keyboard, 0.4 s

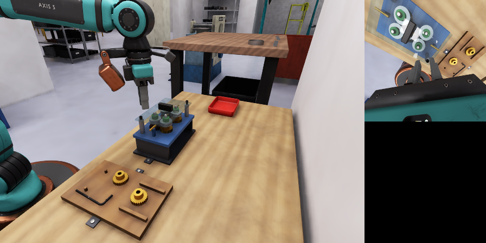R -115 236 528, 0 100 0, 36 0 -93, 23. Camera 412, 0 49 87, 100 0 0

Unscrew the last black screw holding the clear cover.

> a4 f25 s4 e5
